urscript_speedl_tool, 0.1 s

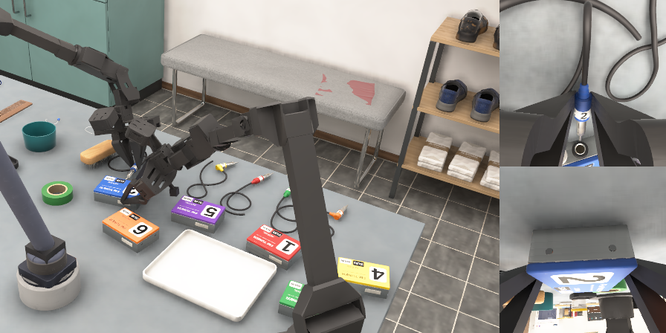R -184 725 1022, -70 70 16, -22 0 -97, 60. L -193 729 1131, 24 91 -34, 92 -32 -23, 12. Camera 748, 5 53 85, 100 -9 0

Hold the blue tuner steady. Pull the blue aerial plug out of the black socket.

speedl(in_tool([0.000, 0.000, 0.000, 0.00, 0.00, 0.00]), a=5) # right
rq_move(64) # right
speedl(in_tool([-0.023, -0.043, -0.023, 0.18, -0.03, -0.09]), a=5) # left
rq_move(249) # left
